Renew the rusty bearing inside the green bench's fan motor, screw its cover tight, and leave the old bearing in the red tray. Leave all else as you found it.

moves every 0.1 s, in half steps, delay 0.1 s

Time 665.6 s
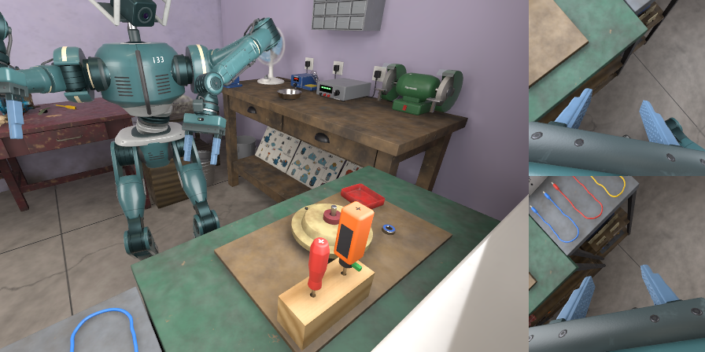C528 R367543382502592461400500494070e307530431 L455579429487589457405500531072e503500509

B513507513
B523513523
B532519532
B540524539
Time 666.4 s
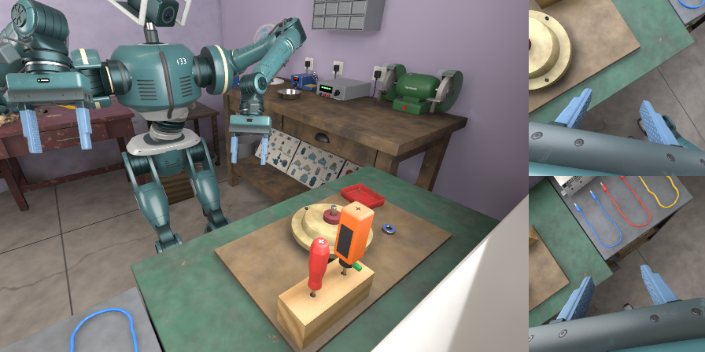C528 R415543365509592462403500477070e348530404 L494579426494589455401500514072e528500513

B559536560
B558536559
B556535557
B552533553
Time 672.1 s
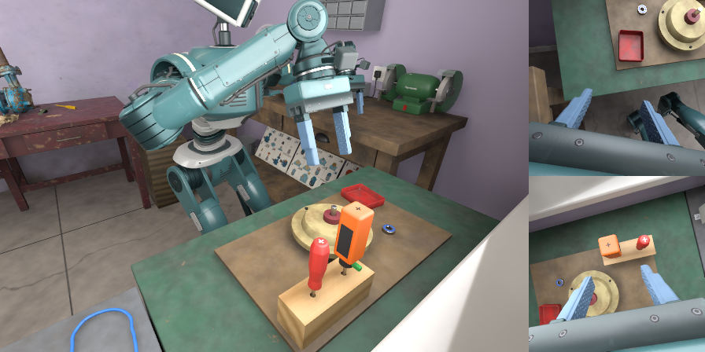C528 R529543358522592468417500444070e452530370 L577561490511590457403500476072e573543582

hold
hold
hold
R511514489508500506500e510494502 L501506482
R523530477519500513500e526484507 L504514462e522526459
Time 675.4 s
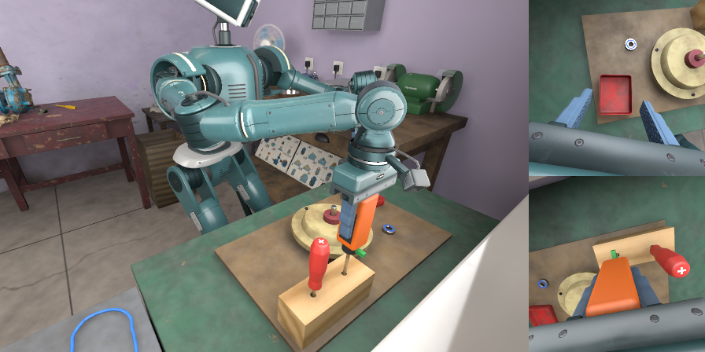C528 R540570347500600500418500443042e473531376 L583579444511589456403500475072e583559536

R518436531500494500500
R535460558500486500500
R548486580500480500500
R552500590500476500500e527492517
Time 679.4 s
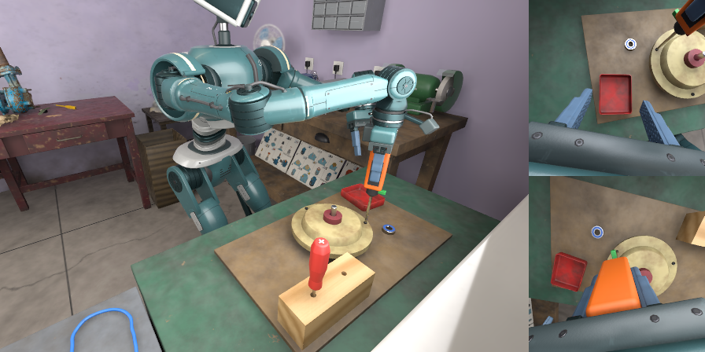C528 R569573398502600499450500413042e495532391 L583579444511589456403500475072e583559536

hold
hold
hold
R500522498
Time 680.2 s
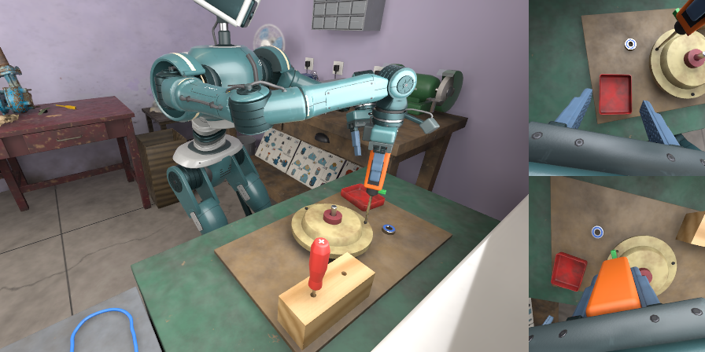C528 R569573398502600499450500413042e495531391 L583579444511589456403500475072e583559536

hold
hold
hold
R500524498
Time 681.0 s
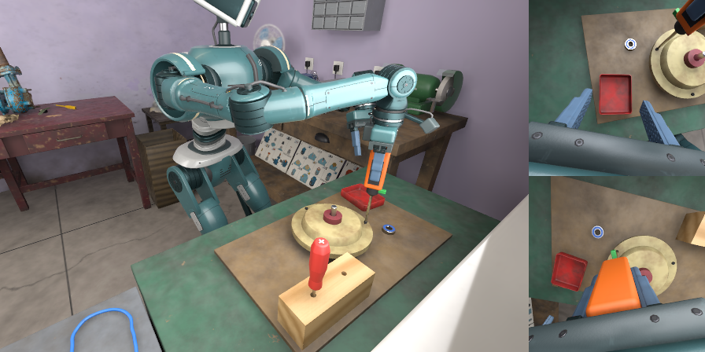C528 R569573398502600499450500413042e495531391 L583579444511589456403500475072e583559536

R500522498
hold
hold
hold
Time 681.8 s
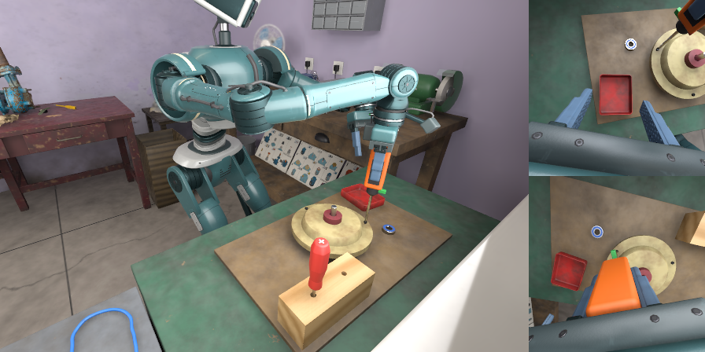C528 R569572398501600500450500413042e495531391 L583579444511589456403500475072e583559536

R418468538e440482451
R404488545e434480451
R398498547e430480455
R398498547502500502500e434486463
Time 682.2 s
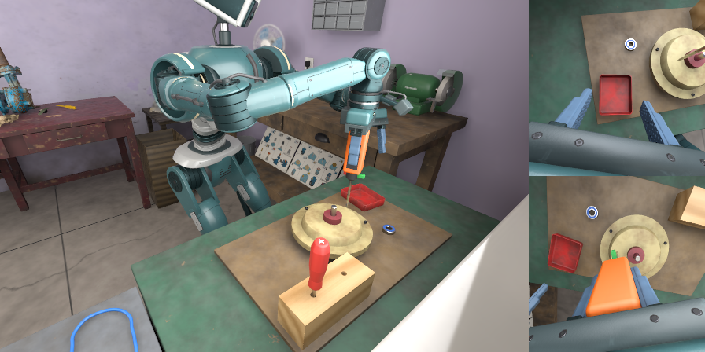C528 R554565405502600499450500413042e484527382 L583579444511589456403500475072e583559536

R406506545
R418514540
R447528525
R479536511
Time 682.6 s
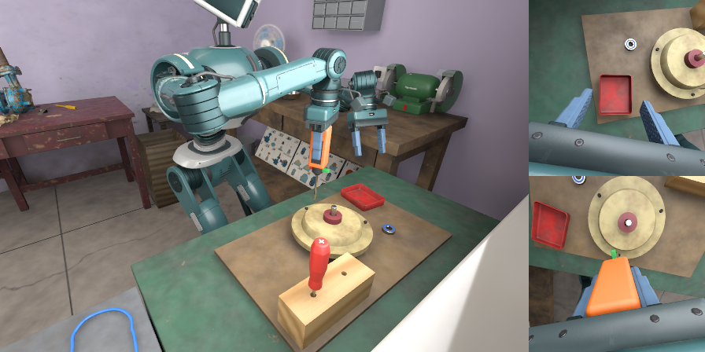C528 R535566414502600499450500413042e472526376 L583579444511589456403500475072e583560536

R496526502
R500510502500500502500
hold
hold
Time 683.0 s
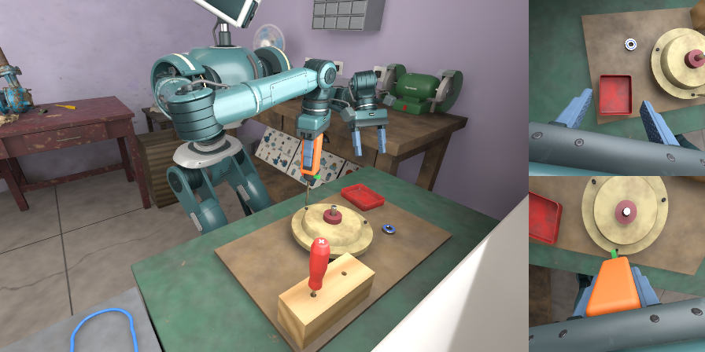C528 R532572415501600500450500413042e470529375 L583579444511589456403500475072e583560536

hold
R500502500
R502508500
R502514500
R502514500
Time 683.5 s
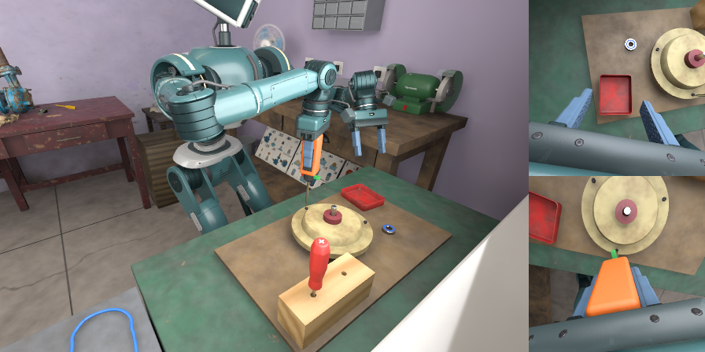C528 R533573415500600500450500413042e470529375 L583579444511589456403500475072e583560536

R500512500
R500516500
hold
R500518500
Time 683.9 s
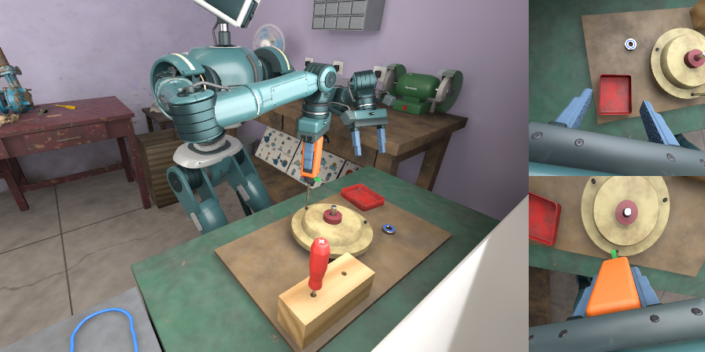C528 R533574415501600499450500413042e470530375 L583579444511589456403500475072e583560536

hold
hold
hold
hold
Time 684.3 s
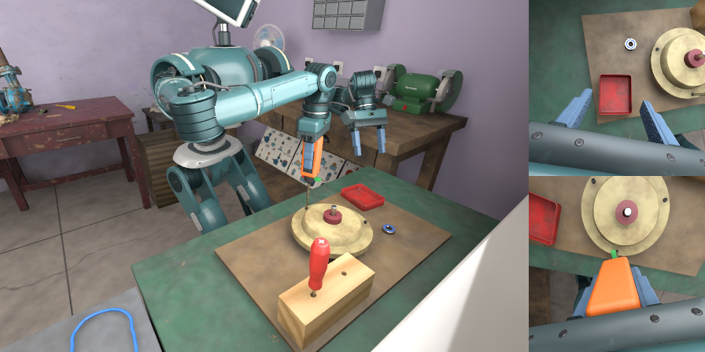C528 R533574415501600499450499413042e471530375 L583579444511589456403500475072e583560536

hold
hold
hold
R498518500
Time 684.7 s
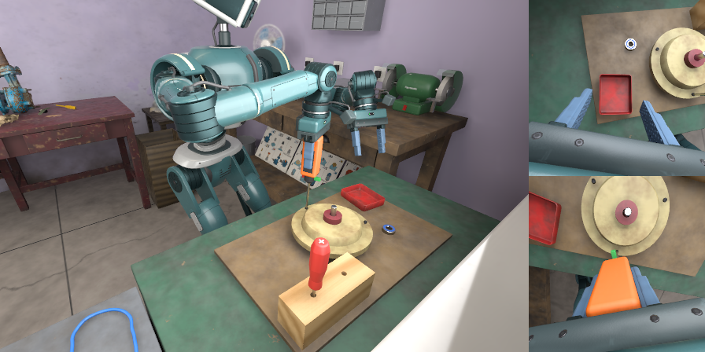C528 R533573415501600499450499413042e471529375 L583579444511589456403500475072e583560536

hold
hold
hold
hold
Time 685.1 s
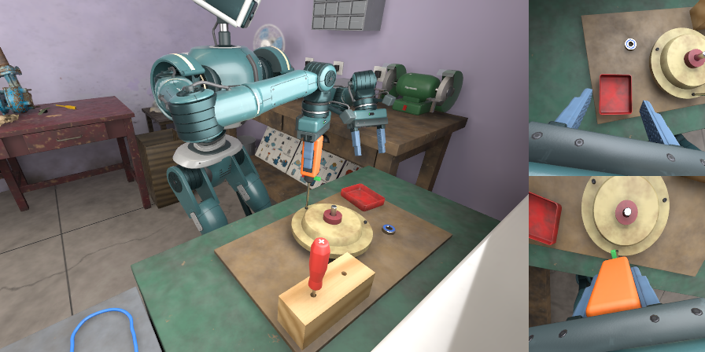C528 R533573415501600499450500413042e470529375 L583579444511589456403500475072e583560536

hold
R500518500
hold
R500518500
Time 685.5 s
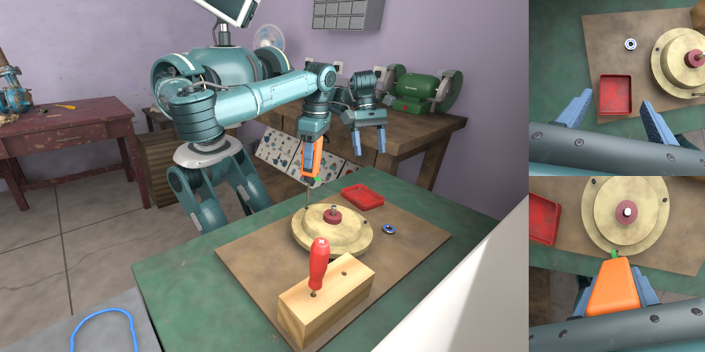C528 R533573415501600499450500413042e470530375 L583579444511589456403500475072e583560536

hold
hold
hold
hold
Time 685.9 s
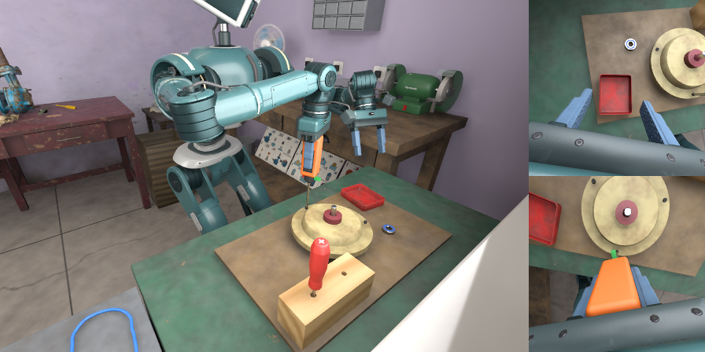C528 R533573415501600499450500413042e470529375 L583579444511589456403500475072e583560536

hold
hold
hold
hold
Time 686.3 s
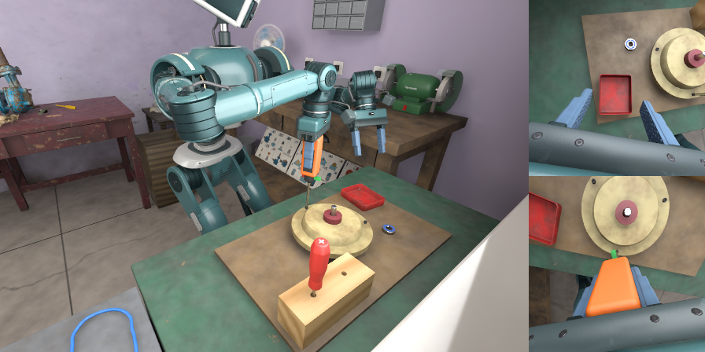C528 R533573415501600499450500413042e471529375 L583579444511589456403500475072e583560536

hold
hold
hold
hold
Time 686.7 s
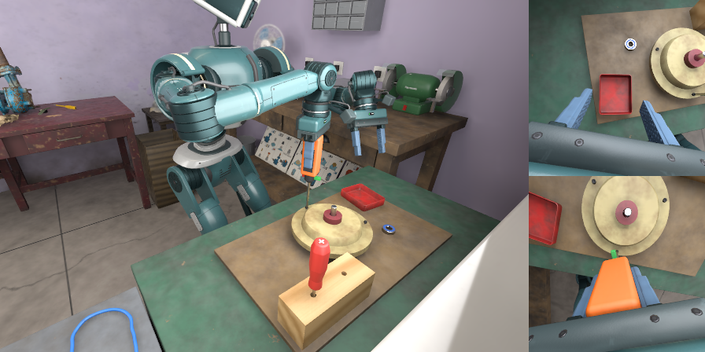C528 R533573415501600499450500413042e471529375 L583579444511589456403500475072e583560536

R498518498
hold
hold
R500520500
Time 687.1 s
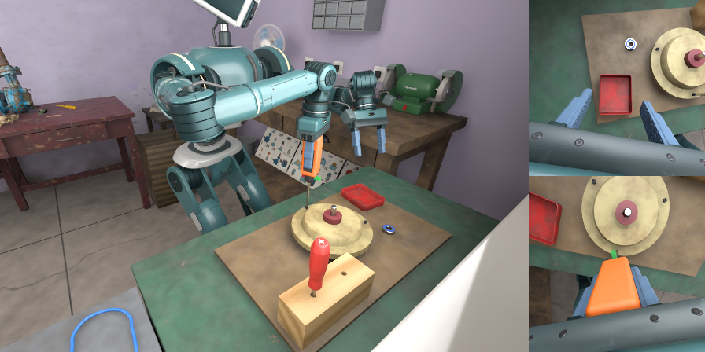C528 R533573415501600499450500413042e470529375 L583579444511589456403500475072e583560536

hold
hold
hold
R498496500
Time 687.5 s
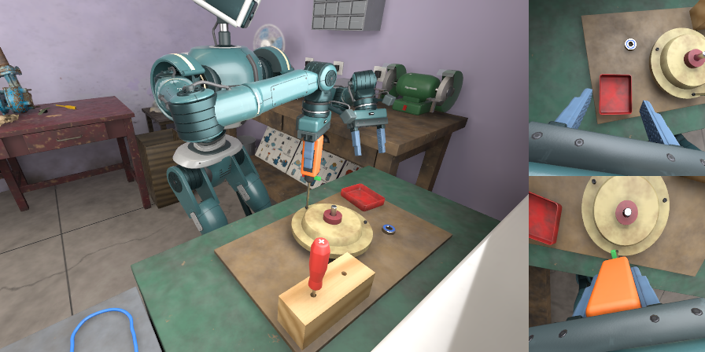C528 R533573415501600499450500413042e470529375 L583579444511589456403500475072e583560536

R500472494
R503452470
R503446442
R506468414
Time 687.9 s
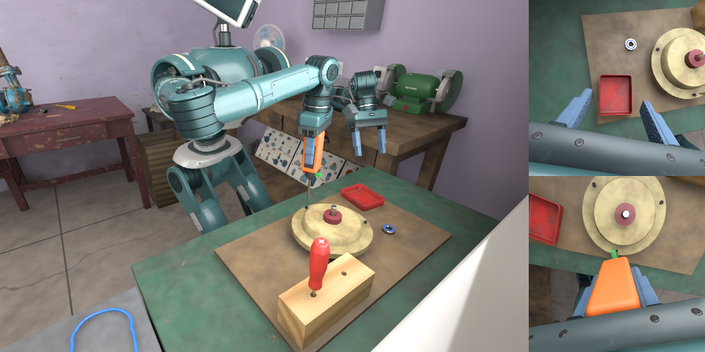C528 R533568413500600500450500413042e470527375 L583579444511589456403500475072e583560536

R509486397
R509498391
R509500391
R509506397
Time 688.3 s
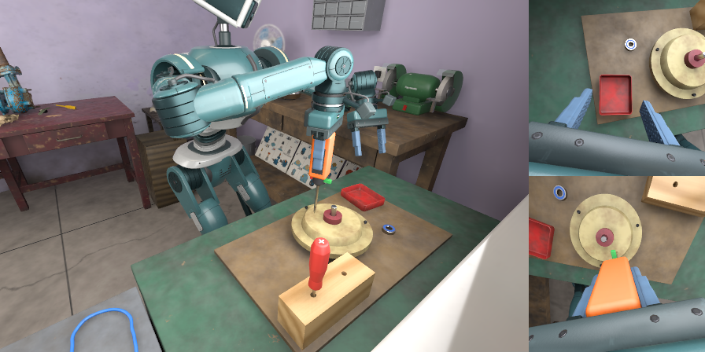C528 R535564393500600500450500413042e464526373 L583579444511589456403500475072e583560536

R508514410
R503528446
R501536478
R500526498
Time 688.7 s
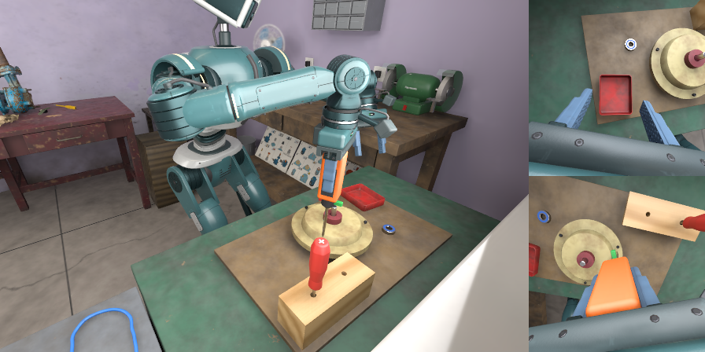C528 R536567374500600500450500413042e462528372 L583579444511589456403500475072e583560536

R500510502
R500500502500500498500
hold
hold
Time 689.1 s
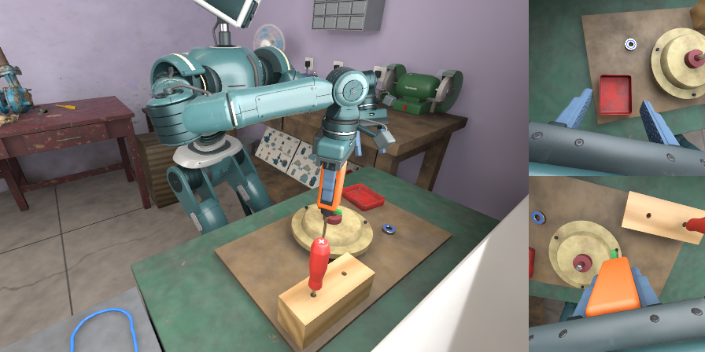C528 R536571374501600500450500413042e462530372 L583579444511589456403500475072e583560536

hold
R504504500
R506510500
R504512500
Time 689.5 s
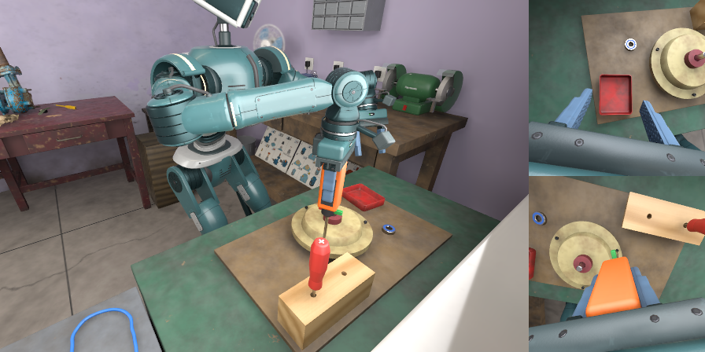C528 R536572374501600500450500413042e462530372 L583579444511589456403500475072e583560536

R500512500
R500512500
R500512500
R502514502
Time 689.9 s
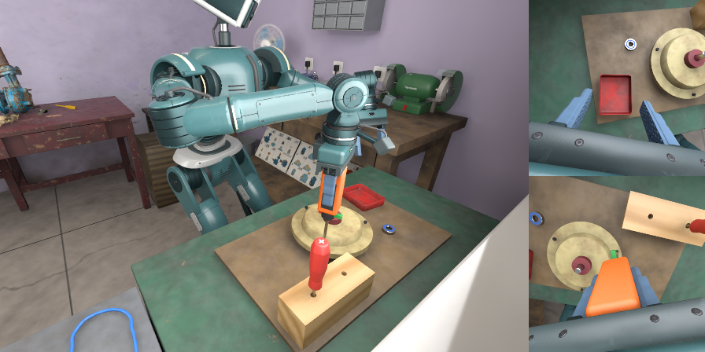C528 R536574374500600500450500413042e462531372 L583579444511589456403500475072e583560536

R502518500
R502518500
hold
hold
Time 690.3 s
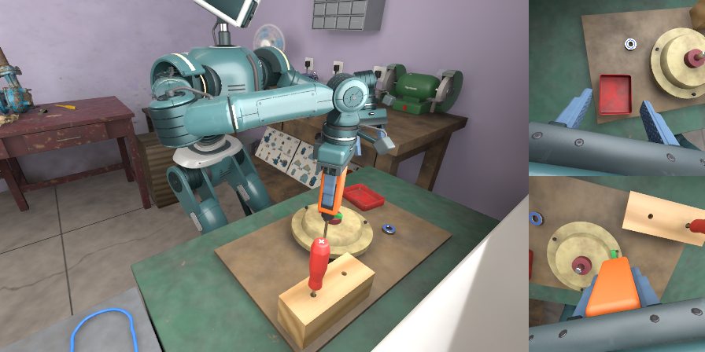C528 R536574374500600499450500413042e462531372 L583579444511589456403500475072e583560536

hold
hold
R502520500
hold
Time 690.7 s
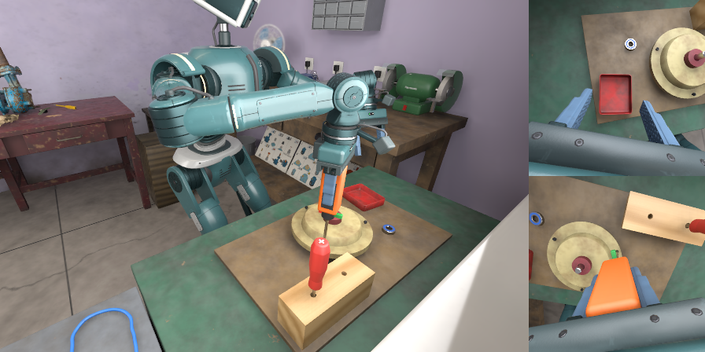C528 R536574374500600499450500413042e462531372 L583579444511589456403500475072e583560536

hold
hold
hold
hold
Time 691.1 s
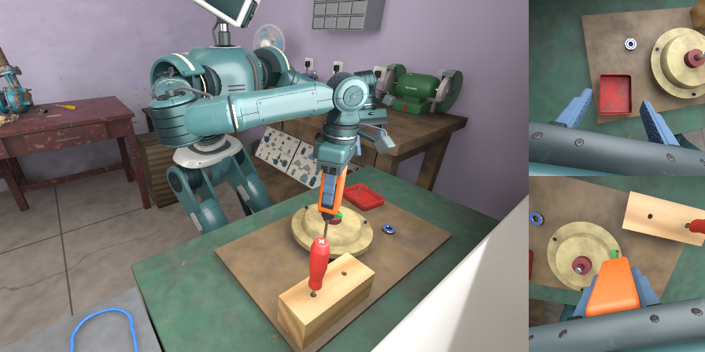C528 R536573374500600499450499413042e462531372 L583579444511589456403500475072e583560536

hold
hold
R502522500
hold
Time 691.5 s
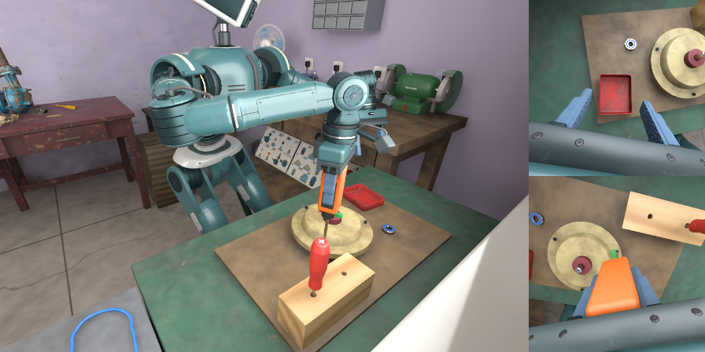C528 R536573374500600499450499413042e463531372 L583579444511589456403500475072e583560536

R500522500
hold
R502522500
R502522500
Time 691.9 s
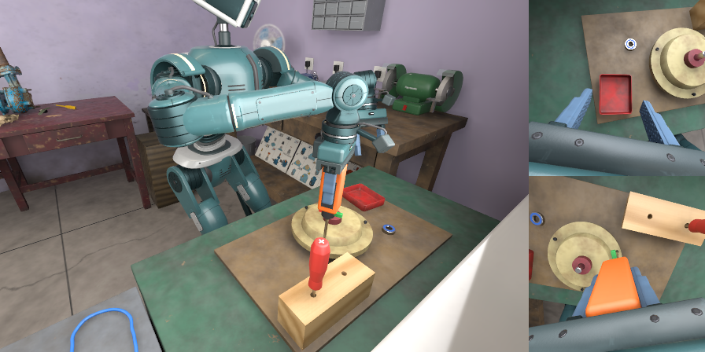C528 R536573374501600499450499413042e462531372 L583579444511589456403500475072e583560536

hold
hold
hold
R502522500
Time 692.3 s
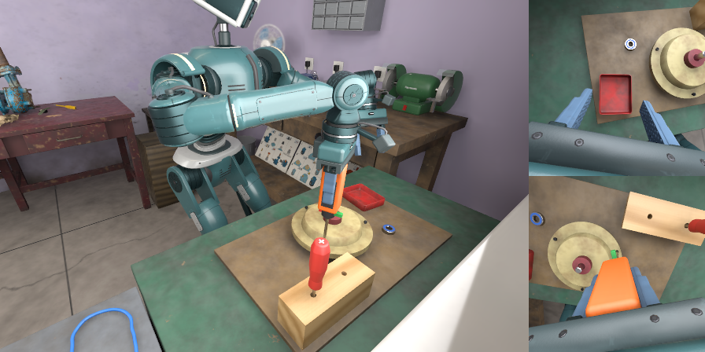C528 R536573374501600499450499413042e462530372 L583579444511589456403500475072e583560536

hold
hold
R500520500
hold
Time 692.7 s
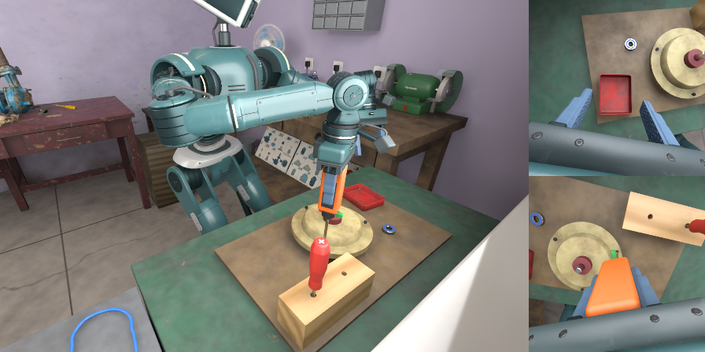C528 R536573374501600499450500413042e462531372 L583579444511589456403500475072e583560536

hold
hold
R500498500 L487502481
R502474498 L472504461
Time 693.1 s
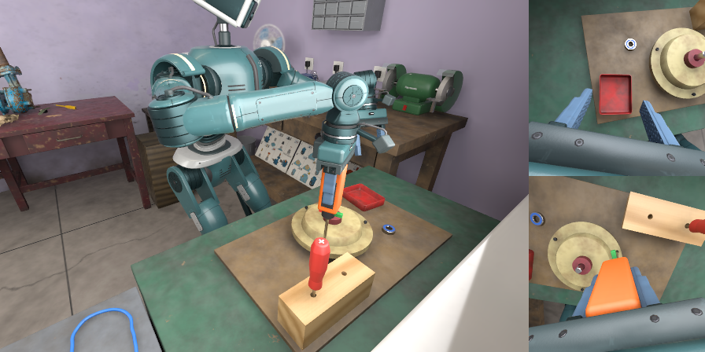C528 R536573374501600499450500413042e462531372 L583579444511589456403500475072e583560536

R504438490502504500500 L453504440
R503416478500512500500 L440504429
R507440446498526500500 L434504421
R512478413500540500500 L436504419
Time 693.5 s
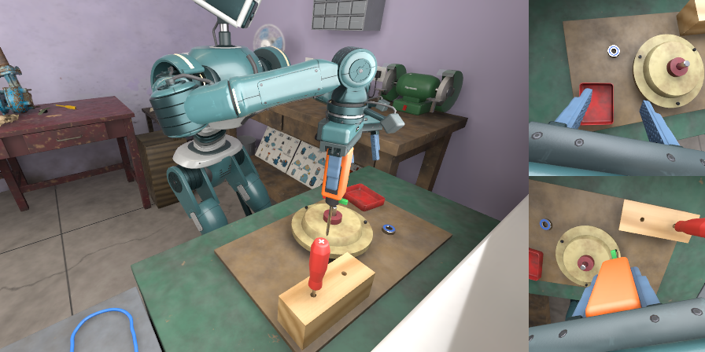C528 R537561371501600500445500416042e464526373 L572580431511589456403500475072e581560524

R513498399500546500500 L434506417
R511500405498544500500 L434506417500500500500
R508504427498534500500 L432504419
R506508452498522500500 L436504421500500500500
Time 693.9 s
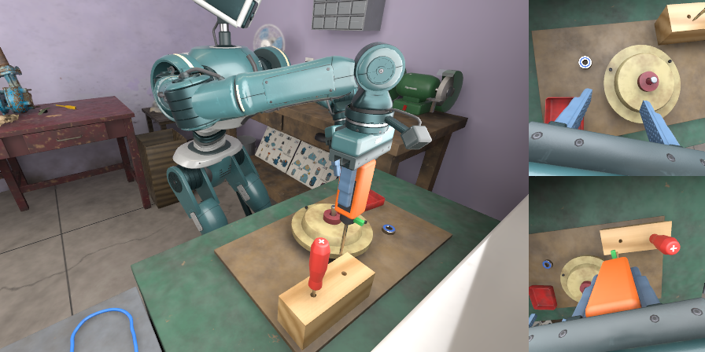C528 R539560351500600500422500437042e470524375 L559581413511590457403500475072e575559505

R505506476 L440516423
R502502494498504500500 L451528432
R500498500 L468538452
L487540475
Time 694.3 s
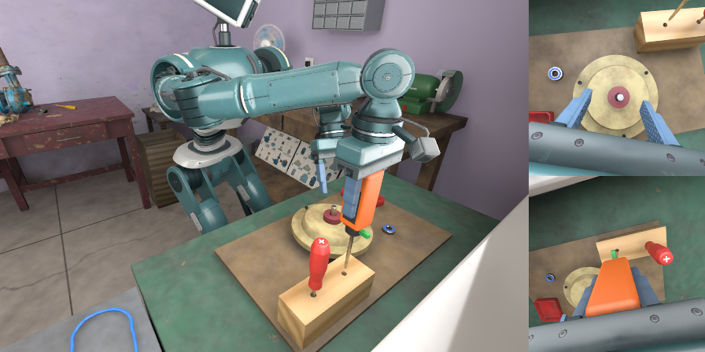C528 R540562347500600499418500443042e473523377 L547585398511590457403500475072e566557490

L500526492
L500510498
R500498502
hold
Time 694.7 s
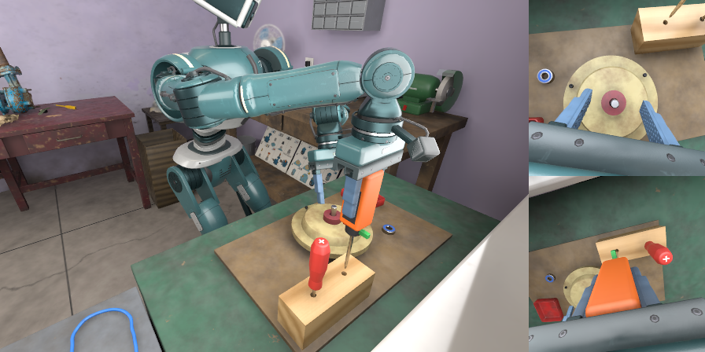C528 R540562347500600499418500443042e473523377 L547589395511590457403500475072e563559488

R500502500 L500502502
R500516500 L500510502500500498500
R498534502502500498500 L500522500
R498548502 L500532500
